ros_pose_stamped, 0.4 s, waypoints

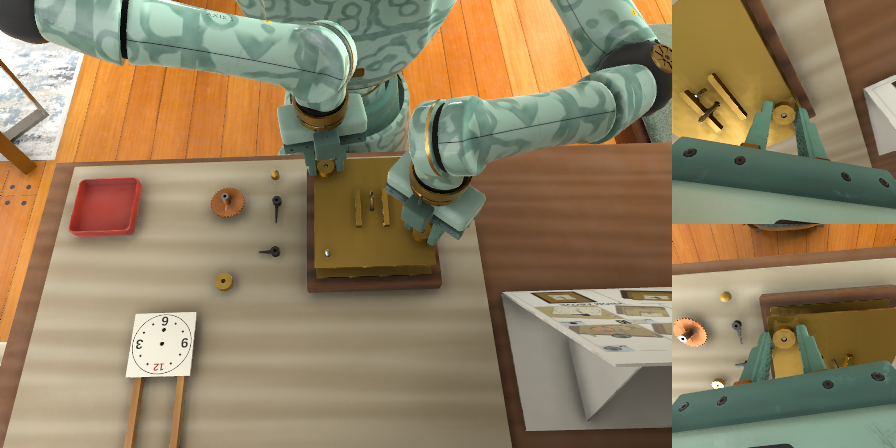R 420 -42 98, 0 0 -100, -16 99 0, 31. L 532 94 99, 1 0 -100, 65 76 1, 28. Base. Camera 818 -17 706, -44 -2 -90, 2 100 -3
right_pose: {position: {x: 0.4204, y: -0.0418, z: 0.0985}, orientation: {x: 0.082, y: -0.997, z: 0.001, w: 0.001}}
right_gripper: {position: 0.0306}
left_pose: {position: {x: 0.5318, y: 0.0939, z: 0.0991}, orientation: {x: 0.348, y: 0.937, z: 0.004, w: 0.003}}
left_gripper: {position: 0.0282}
base: {forward: 0.0000, left: 0.0000, turn_left: 0.000}

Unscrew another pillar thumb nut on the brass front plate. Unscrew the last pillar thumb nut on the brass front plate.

right_pose: {position: {x: 0.4206, y: -0.0420, z: 0.0986}, orientation: {x: -0.371, y: -0.929, z: 0.000, w: -0.001}}
right_gripper: {position: 0.0406}
left_pose: {position: {x: 0.5328, y: 0.0920, z: 0.0996}, orientation: {x: 0.733, y: 0.681, z: 0.003, w: 0.006}}
left_gripper: {position: 0.0407}
base: {forward: 0.0000, left: 0.0001, turn_left: 0.000}
